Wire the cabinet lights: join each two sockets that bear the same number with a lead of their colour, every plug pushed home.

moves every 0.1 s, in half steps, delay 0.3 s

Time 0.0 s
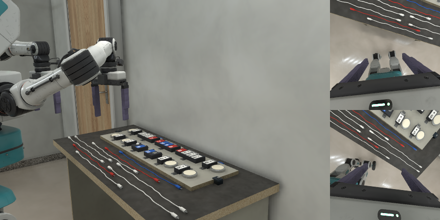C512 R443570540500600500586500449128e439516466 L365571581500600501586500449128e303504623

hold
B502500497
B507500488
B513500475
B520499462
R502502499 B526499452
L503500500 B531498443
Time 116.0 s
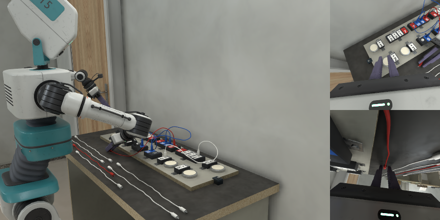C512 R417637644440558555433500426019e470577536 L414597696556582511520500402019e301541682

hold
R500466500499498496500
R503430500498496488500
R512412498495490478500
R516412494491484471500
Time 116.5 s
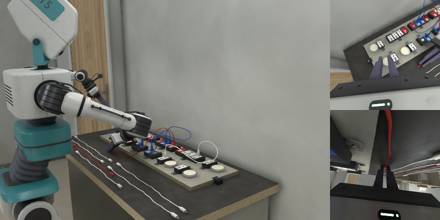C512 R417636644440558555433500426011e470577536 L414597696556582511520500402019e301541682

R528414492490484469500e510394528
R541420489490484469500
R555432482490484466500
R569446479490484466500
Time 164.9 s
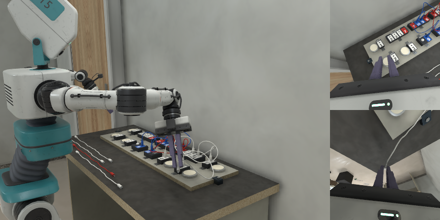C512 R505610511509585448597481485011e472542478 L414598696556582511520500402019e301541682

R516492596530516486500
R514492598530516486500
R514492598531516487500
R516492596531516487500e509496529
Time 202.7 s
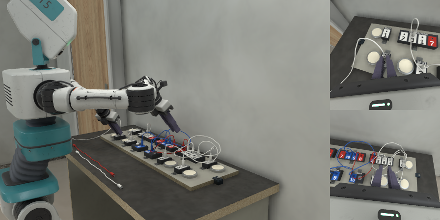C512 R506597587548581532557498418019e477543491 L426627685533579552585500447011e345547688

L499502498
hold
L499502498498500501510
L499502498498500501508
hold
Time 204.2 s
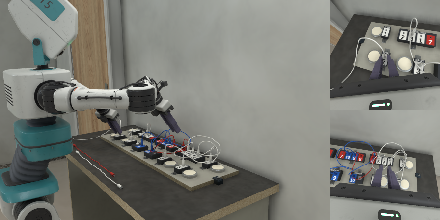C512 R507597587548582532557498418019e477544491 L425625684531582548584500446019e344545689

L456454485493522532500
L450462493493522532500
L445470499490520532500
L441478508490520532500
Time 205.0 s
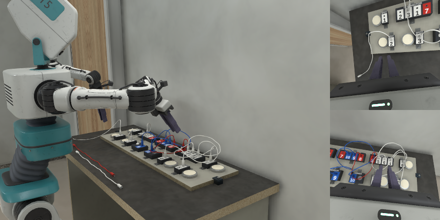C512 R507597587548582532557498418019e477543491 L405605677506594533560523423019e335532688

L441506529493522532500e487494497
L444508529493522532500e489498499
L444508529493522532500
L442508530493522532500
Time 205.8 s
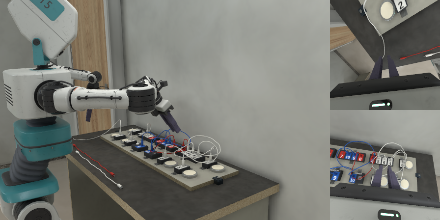C512 R507597587548582532557498418019e477544491 L379607689471592525517531407019e326533688

L444512529494522531500
L444514529493522532500
L444516529492522531500
L445520528492522531500e503506500
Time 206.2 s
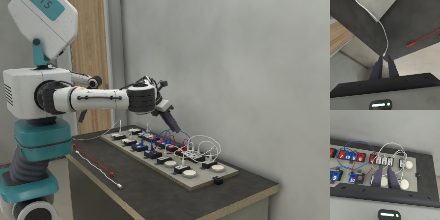C512 R507597587548582532557498418019e477543491 L366609695454585526495527404019e325535688

L447524527492522531500
L451530526494522531500
L457540523494522531500
L466550518492522531500
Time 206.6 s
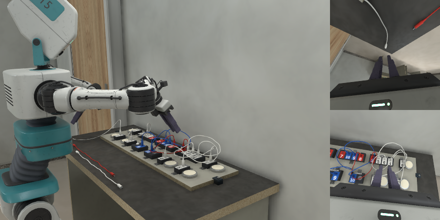C512 R507597587548582532557498418019e477544491 L354613701440574530473517405019e324537688

L476556512492520528500
L487546506496512517500
L496530501
L500514500
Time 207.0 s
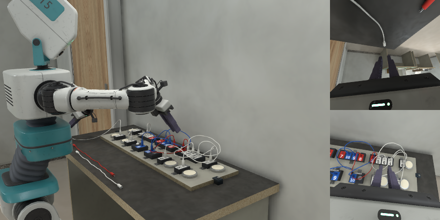C512 R507597587548582532557498418019e477544491 L345623706429561537456503410019e328541689

L502504499
hold
hold
L500500500
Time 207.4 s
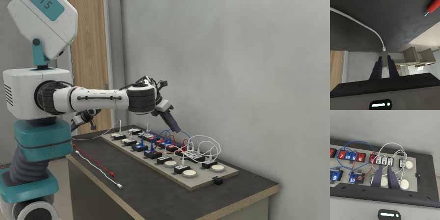C512 R507597587548582532557498418019e477544491 L344628707428557539453500412019e333544689

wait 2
L500522500
L497542500e523516499
L498542501
L500530500
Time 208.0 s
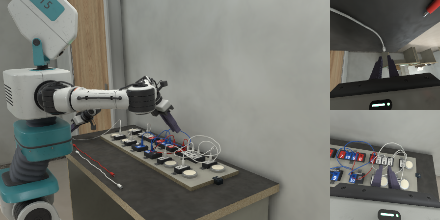C512 R507597587548582532557498418019e477544491 L344629706428558539453500412019e333544689

L500516500
L500506500
hold
hold
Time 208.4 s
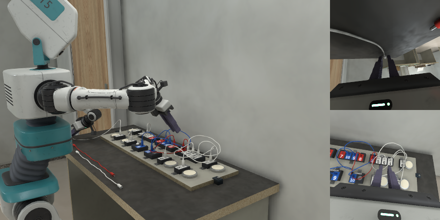C512 R507597587548582532557498418019e477543491 L344637706428557539453500412019e337548689

L500500500500500500481
hold
hold
hold
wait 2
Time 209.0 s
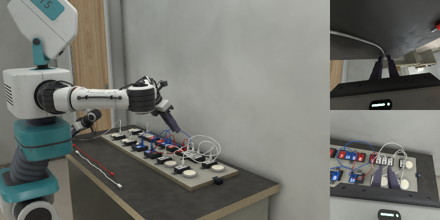C512 R507597587548582532557498418019e477543491 L344637706428558539453500412019e337548689

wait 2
L503466500500498494500
L507432499499496490500
L523416496499492480500
L540416495498488473500
L560426494497486469500e472464495
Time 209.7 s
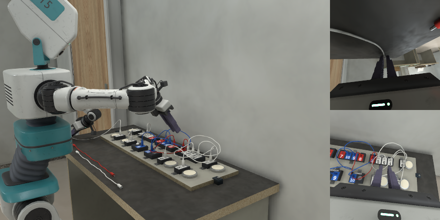C512 R507597587548582532557498418019e477543491 L344637706428558539453500412011e335546689

L574442492499486467500e495468497
L586458490497486466500
L592470491497486466500
L594480491497486466500
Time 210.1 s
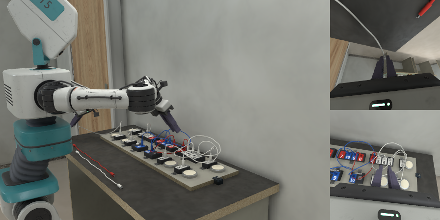C512 R507597587548582532557498418019e477544491 L352617706439572532461508408011e325538688

L598488489497486466500
L598490489497486466500
L596490490497486466500
L596492490497488466500e520492499
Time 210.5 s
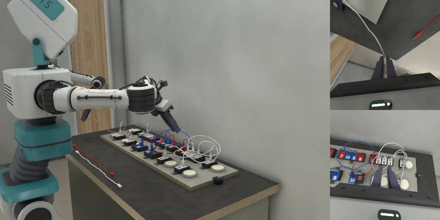C512 R507597587548582532557498418019e477543491 L372610704456586525474515405011e328534688

L596492490499488464500e522488498
L598490489499486464500
L598490489497486466500
L596492490497486466500
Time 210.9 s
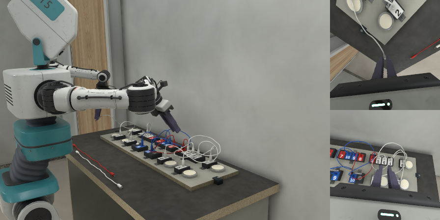C512 R507597587548582532557498418019e477543491 L393608701477595520488518402011e334533688

L596490490499486464500
L595490488499488464500
L595492488499488464500
L596496490497486466500e524506498
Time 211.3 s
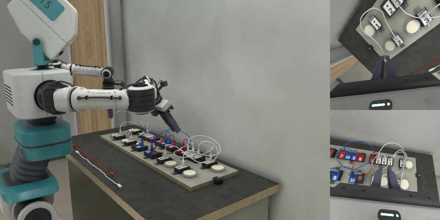C512 R507597587548582532557498418019e477544491 L415605699500599517504517402011e339532688

L597498491497486466500e522506498
L595508488499488464500e524514498
L592522488499486464500
L579544491499486464500
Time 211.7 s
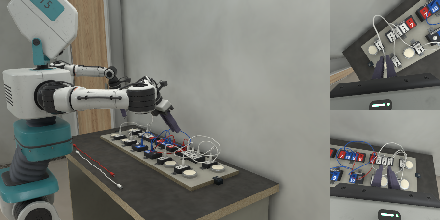C512 R507597587548582532557498418019e477543491 L436604697524596517518513403011e344534688

L563564494499488467500
L533572496498494478500
L510568499499498490500
L500548500
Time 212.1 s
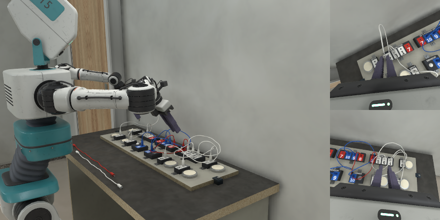C512 R507597587548582532557498418019e477544491 L455608694546587520531505405011e350539687

L499524498
L498508501
L498502501
hold
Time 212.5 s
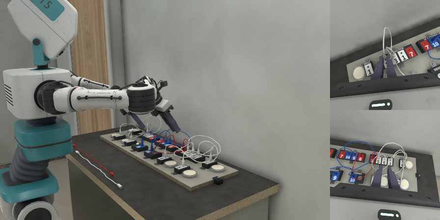C512 R507597587548582532557498418019e477544491 L460622694554582520534501406011e351547687

hold
hold
L500506500
L500514500e504498499
L497518500
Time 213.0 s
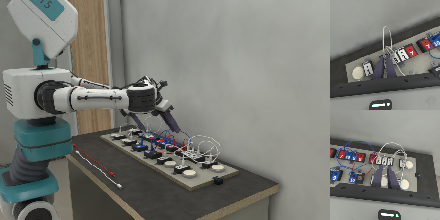C512 R507597587548582532557498418019e477544491 L460623694554582520534501406011e351547687

L499518498
L496524498
L494528500
L493536498
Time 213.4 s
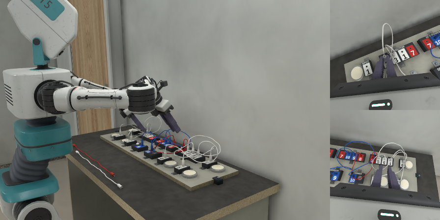C512 R507597587548582532557498418019e477543491 L460625694554582521534501406011e352547687

L493540498
L490536498
L493534498
L496522498
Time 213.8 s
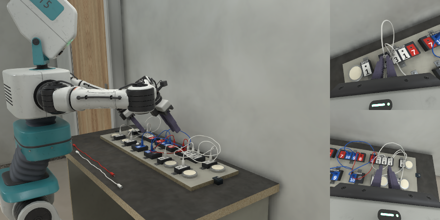C512 R506597587548582532557498418019e477543491 L460627694556580521534501406011e351549687

L498508501
L500506500
L500504500
hold
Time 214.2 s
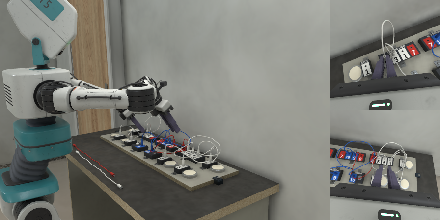C512 R506597587548582532557498418019e477543491 L460627694556580521534501406011e351550687

hold
L500506500500500503510
L500506500500500503508
hold
hold
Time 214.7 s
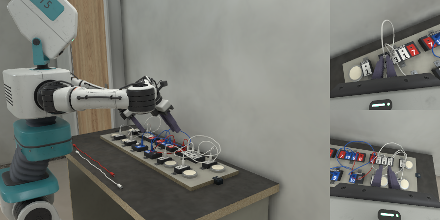C512 R507597587548582532557498418019e477543491 L460627694554581521534501406011e352549687

hold
L500502500
hold
hold
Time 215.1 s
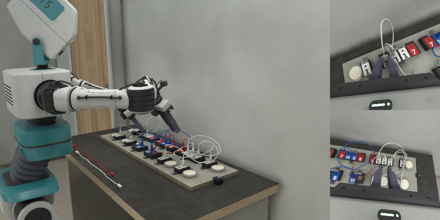C512 R507597587548582532557498418019e477543491 L460628694554582520534501406018e352549687

L481474493
L463444487498498501500
Re498500501 L456430479490490503500e458462509
L457434471480484507500e470462504
L461440460474480509500
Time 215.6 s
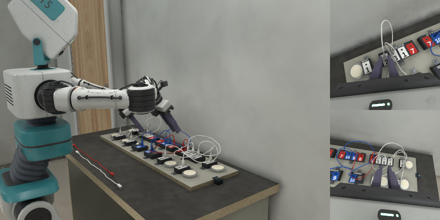C512 R507598587548582532557498418019e477543491 L457624693553582521534501406019e351548687

L463446450471478509500
L467458439472476510500
L474468428472476510500
L481478422472478510500
